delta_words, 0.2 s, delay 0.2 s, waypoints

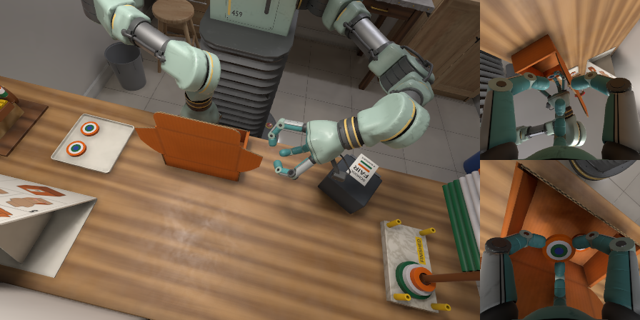R -50 562 377, 0 100 0, 98 1 -20, 44, tips 0 -32 134, 25 14 133, -26 14 132. L 130 456 277, -72 69 9, -12 0 -99, 38, tips 0 27 132, 23 -13 133, -24 -13 133. Base. Camera 633, 9 87 49, 99 -11 0

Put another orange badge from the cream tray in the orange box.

R right 2 down 58 near 3 tipaway 0 close 14t500509496i488494493m512494494 L left 1 tipaway 0 open 1t500500500i501500500m500501500 B500500500
